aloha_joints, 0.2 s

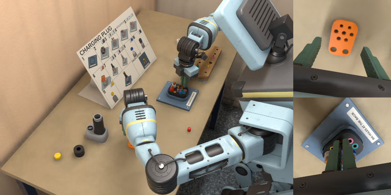R joints 123 19 -93 103 -86 89 17, 457 -35 71, 0 -1 -100, -92 40 0, 5. L joints 106 56 -76 105 -96 95 -27, 502 307 45, 0 -1 -100, 96 27 0, 76. Torso joints 386. Base. Camera 42 989 1091, 36 -60 -71, -86 -52 0
[1.849, 0.986, -1.326, 1.833, -1.669, 1.655, -0.469, 0.69, 2.138, 0.339, -1.615, 1.791, -1.509, 1.546, 0.289, 0.04, 0.386, 0.000, 0.000, 0.000]

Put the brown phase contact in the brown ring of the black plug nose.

[1.849, 0.986, -1.326, 1.833, -1.669, 1.655, -0.469, 0.69, 2.138, 0.340, -1.615, 1.791, -1.509, 1.545, 0.289, 0.18, 0.386, 0.000, 0.000, 0.000]
